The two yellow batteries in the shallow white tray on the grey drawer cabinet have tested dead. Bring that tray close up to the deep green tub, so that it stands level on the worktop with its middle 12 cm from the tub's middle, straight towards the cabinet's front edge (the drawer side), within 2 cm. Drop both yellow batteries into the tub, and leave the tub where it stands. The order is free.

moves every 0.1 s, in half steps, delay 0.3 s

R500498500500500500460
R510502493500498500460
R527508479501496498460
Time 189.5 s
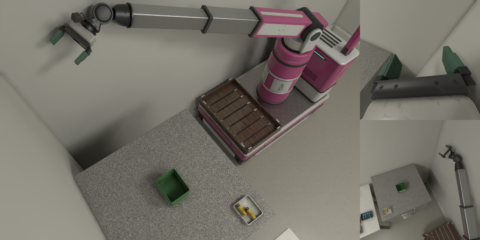C561 R397690425437524426425457550094e450686469

R549516462503492497467
R570522446505488496500
R582528438507486494500
R587532435507486494500
R585532435505486494500
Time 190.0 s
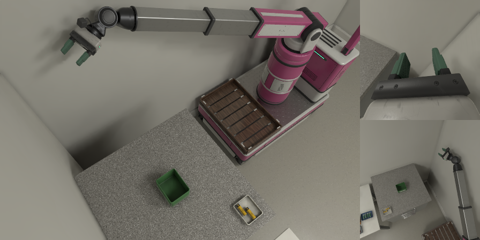C561 R404692419441526423422457546043e454687466

R586532433507484494500
R585532435507484494500
R585532435507484494500
R586532437506484492500
R586534437506484492500
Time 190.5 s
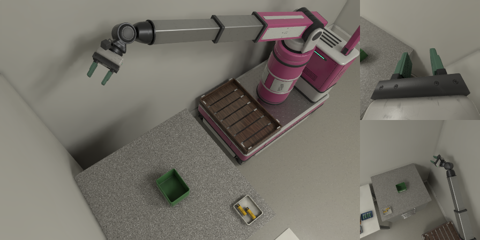C561 R427701401453533418414460532043e470692453

R586536437507484494500
R586536437507484494500
R586534437507484494500
R584534438506484492500
R586536437506482492500
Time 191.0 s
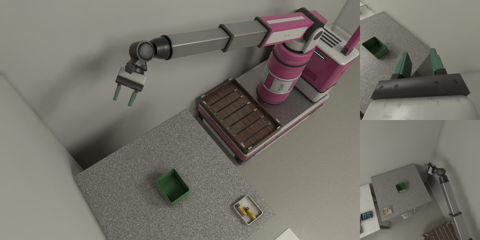C561 R450711384467541415409463517043e485698440

R584538438507482494500
R584538438507482494500
R584538440506482492500
R582540440506482492500
R584540440508482493500
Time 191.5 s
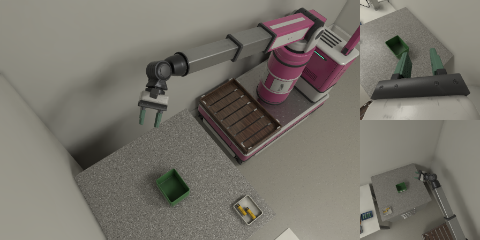C561 R473721367483547413405469501043e499704425

R582540440508482493500
R582542440508482491500
R582544440506482492500
R583544442506480492500
R583542442508480491500
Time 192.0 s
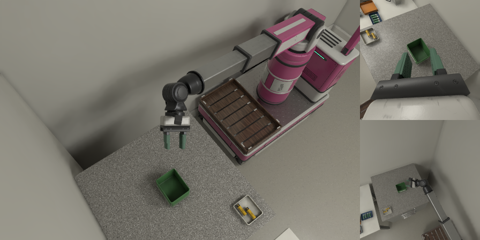C561 R496732351501554416404476483043e512711410

R581544443508480491500
R581548443508480491500
R582548445508480491500
R580546445508480491500
R580550445508478491500
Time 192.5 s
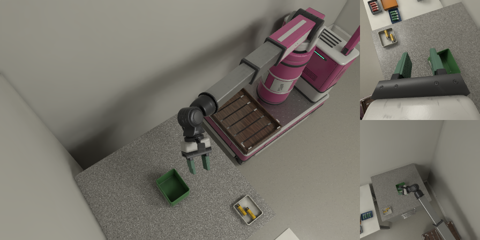C561 R518745335520558421408484465043e524720393

R576550446508478491500
R576550448508478491500
R564544456508482493500
R549532467507486494500
R528518481503492497500
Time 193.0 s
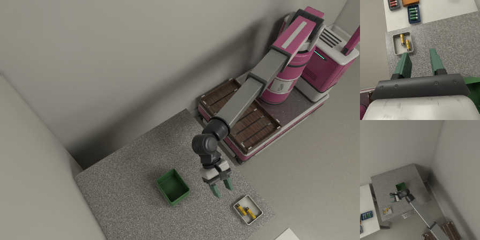C561 R540759320539561431415495447043e535731374

R511506495501496498500
hold
hold
R498498501
hold
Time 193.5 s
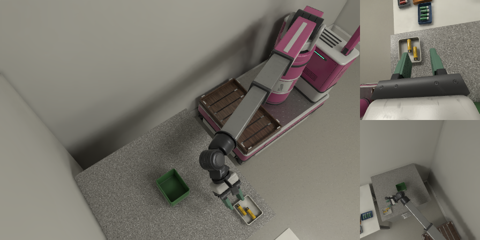C561 R549765313547563438420500439043e541738364

hold
R497496503
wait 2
R500498500
R513506496
R530514489500502500500
R549524483501504502500
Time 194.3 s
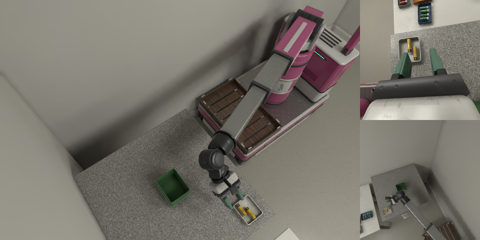C561 R549765313547562438420500440043e540738364

R563532479
R561534482500502500500
R546532486502502499500
R527528492
R512526497
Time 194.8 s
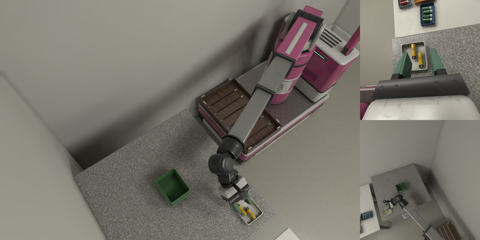C561 R559771310546563437419500441043e550742361

R502526499
R500524500
R501516502
R501508504
R501502504
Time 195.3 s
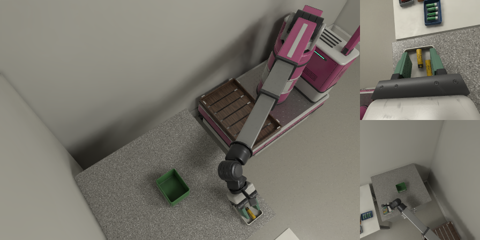C561 R566779307545564437419500442043e557750359

R501500502500500500460
R498498501500500500460
R498498501500500500460
R499498502500500500465
hold
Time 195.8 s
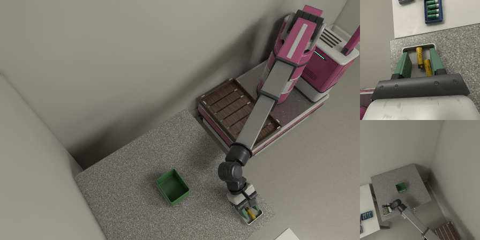C561 R567782308545563437419500442043e557752360

hold
hold
hold
hold
hold
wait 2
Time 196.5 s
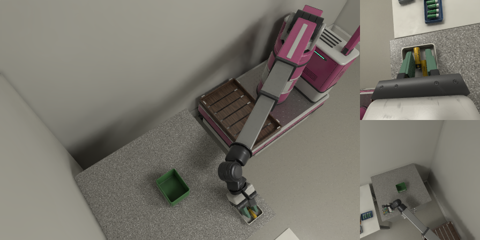C561 R566782308545564437419500442026e557752360

hold
hold
hold
hold
hold
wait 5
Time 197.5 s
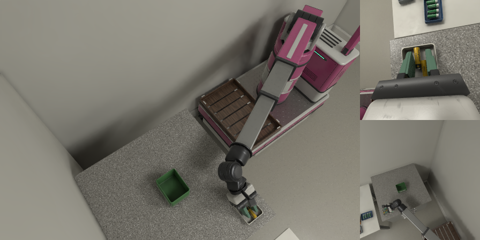C561 R566782308545564437419500442026e557752360

hold
hold
hold
hold
hold
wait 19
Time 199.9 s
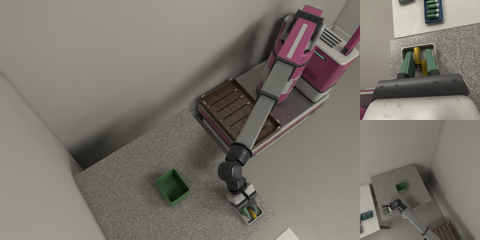C561 R566782308545564437419500442026e557752360

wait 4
R500494500
R500482500
R498468501
R498460501
R498460501
R501474502
hold
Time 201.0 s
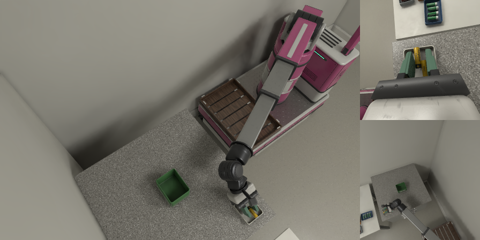C561 R566778308545564437419500442026e557750360

hold
R498498501
hold
hold
hold
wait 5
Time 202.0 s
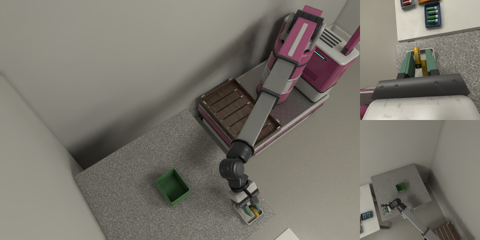C561 R567774308545564437419500442026e557745360

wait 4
R487488504
R471476509
R452462514
R437452519498500501500
R421448523498500499500
R414452526
R405462526
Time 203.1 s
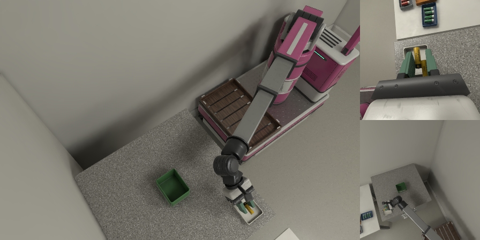C561 R559769310545564437419500442026e552741361

R402474527498500501500
R402486527
R402494527498500499500
R400500528
R400502528
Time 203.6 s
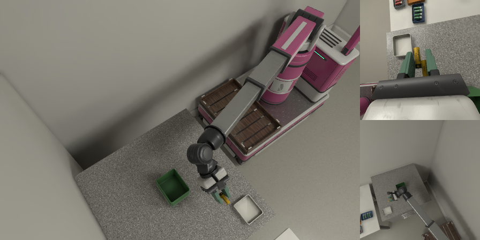C561 R535759317545562436419500442026e531732366

R400502528500498500500
R402502527499498498500
R411508524
R425516520
R446518514
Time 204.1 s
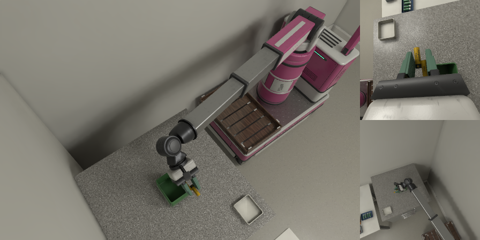C561 R508760324547561436419500441026e506733372

R462516511
R481508506
R494502502
hold
hold
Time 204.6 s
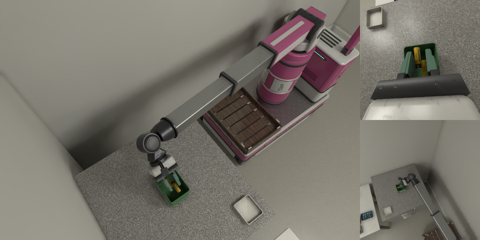C561 R493764328547561436419500441026e489736376

hold
hold
hold
R502496501
hold
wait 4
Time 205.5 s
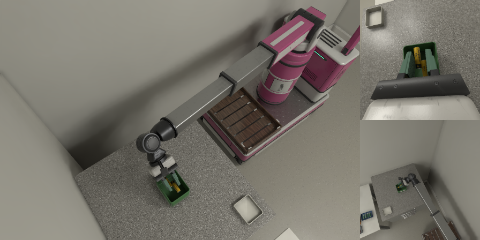C561 R493764328547561436419500441026e488737376

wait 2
R500498500498500501518
hold
R498498501500500500500
hold
R500496500500500500540
R514494498500500500540
R532492495500500500520
R555490490
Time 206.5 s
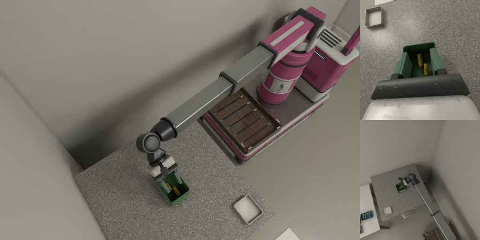C561 R493764328547561436419500441044e488737376

R577486486
R592488481502502501500
R600490479
R601496481
R603498480500500500500
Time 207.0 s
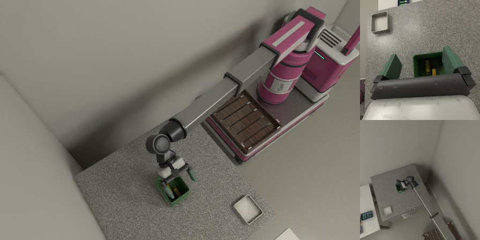C561 R504762326547561436419500441094e499735374

R602504478502500501500
R602508478
R601514481
R599518481500502500500
R594520480
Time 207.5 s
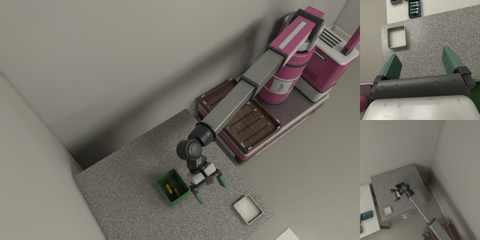C561 R532762320545563437419500442094e525734370

R587520483
R565516487502500501500
R545512491
R522504496500500500500
R506500500
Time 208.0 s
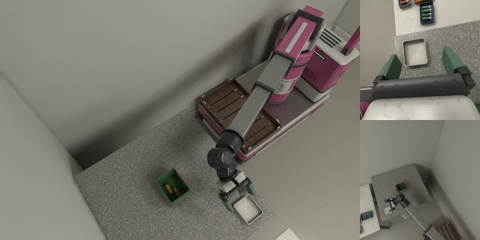C561 R557767314544563437418500442094e550739366

hold
hold
hold
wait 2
R497498503
hold
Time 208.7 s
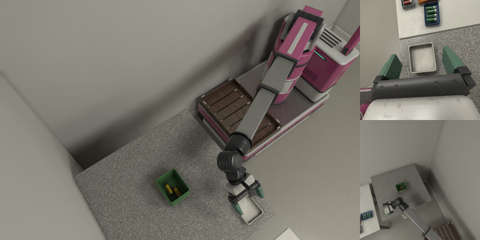C561 R564769313544564437418500442094e556740364

hold
R498496501
hold
R501502498
R508510491
R512520486
R515530481
R514536483
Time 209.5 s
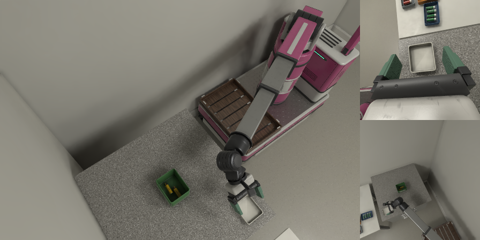C561 R564769313544564437418500442094e555741364

R508536491
R501534498
R500528500
R500520500
R501510502
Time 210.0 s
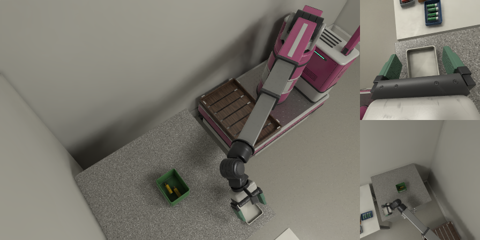C561 R567778309544564437418500442094e558748361

hold
R499498502500500500481
hold
hold
hold
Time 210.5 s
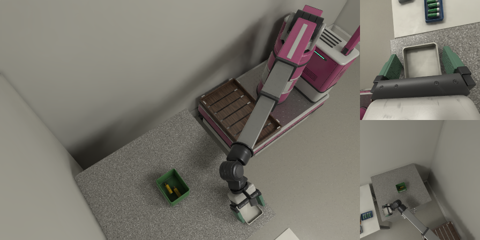C561 R567783308544564437418500442094e559753361

R498496501
R498486501
R498474501
R499468502
R501470502
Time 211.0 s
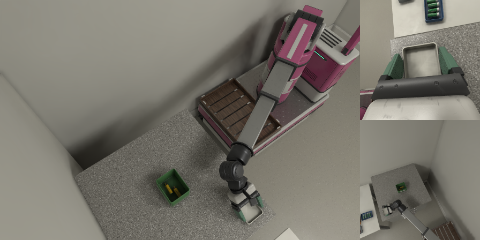C561 R567783308544564437418500442079e559753361

R500478500
hold
hold
hold
hold
